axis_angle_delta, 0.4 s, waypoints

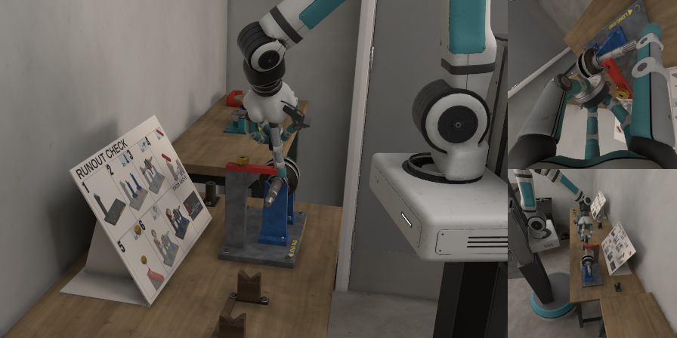R 353 -190 290, -20 -55 -81, 95 -30 -3, 20, tips 0 -19 146, 98 -32 141, 10 14 146, -10 14 146, -89 -29 145. Base. Camera 515 1033 657, -9 -94 -34, -100 9 3

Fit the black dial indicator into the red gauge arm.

position: 0.0 0.0 -1.0; rotation: -0.23 -0.45 0.86 0.1; gripper: 0.5; thumb: 0.0 2.3 -1.4; index: 0.1 0.0 -0.1; middle: 0.5 -1.6 -0.6; ring: -0.4 -1.8 -0.8; little: -0.1 0.0 0.0
